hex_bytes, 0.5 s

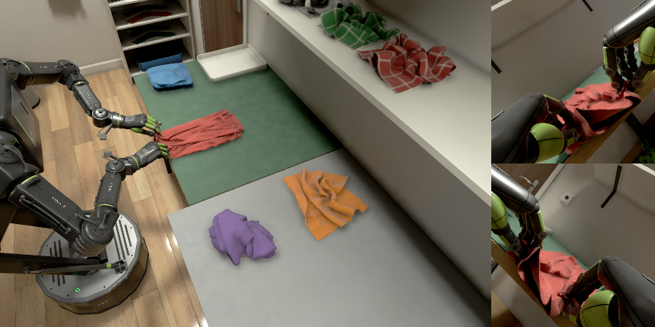R -336 986 894, 40 79 46, 52 -61 59, 1, tips 15 42 125, 21 58 127, 4 58 126, -13 49 121, -27 51 109. L -390 988 1005, 61 80 1, -80 61 -1, 0, tips 20 -60 120, 21 -77 125, 3 -57 127, -12 -62 121, -27 -87 110. Base. Camera 1803, 0 76 65, 100 0 0

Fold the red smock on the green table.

80B808809800800800FFF800800800800800800800800800800800800800800800800800800800800800FFF8008008008008137FA80080080080781C800800800800800800800
